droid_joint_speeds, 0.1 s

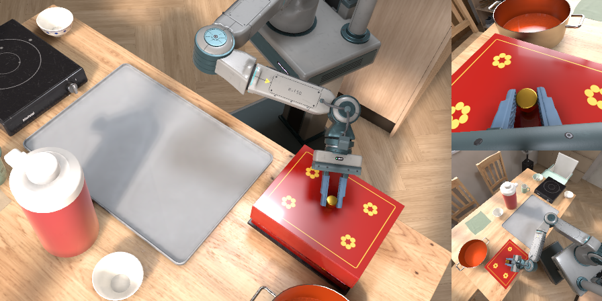R joints -14 93 82 116 -151 77 -91, 333 558 127, 50 64 -59, 78 -62 -1, 27. Torso joints 527. Camera 917 879 1153, -35 -46 -82, -85 52 7

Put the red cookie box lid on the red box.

[-0.06, -0.01, -0.01, -0.02, 0.02, 0.12, 0.05, 1.00, 0.000]
